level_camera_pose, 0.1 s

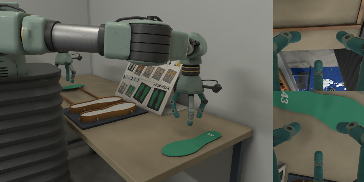R 179 286 729, 1 100 1, -92 2 -39, 70, tips 0 -43 146, 37 22 146, -37 21 147. L -390 254 1203, 1 100 -1, 89 -1 -45, 69, tips 0 43 147, 37 -21 147, -37 -22 146. Base. Camera 1176, 0 26 97, 100 1 0
R545572432501600501408502461070t500500500i500500500m500500500 L403564551501600499589499455069t500500500i500500500m500500500 B500500500

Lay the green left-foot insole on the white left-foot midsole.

R557578431503600502418503442070 L396562557501600500589499455070
